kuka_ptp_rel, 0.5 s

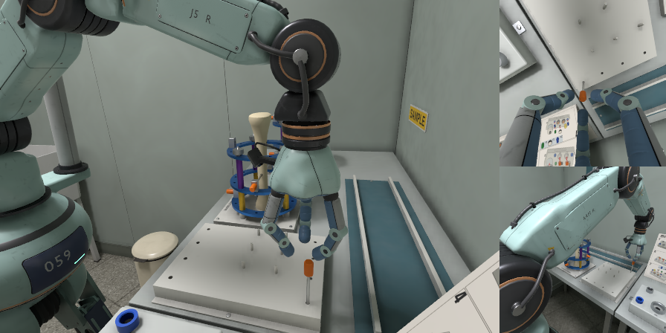R joints 2 48 61 0 66 -35, 640 -27 109, -1 0 -100, 84 54 -1, 30, tips 0 -23 147, 20 11 147, -20 12 147. Torso joints 313. Base. Camera 675 -369 349, -29 90 -33, 96 29 -6

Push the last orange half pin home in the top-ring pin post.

PTP_REL {A1 0.13, A2 1.71, A3 -2.31, A4 0.09, A5 0.62, A6 1.68}
GRIP(29.7)
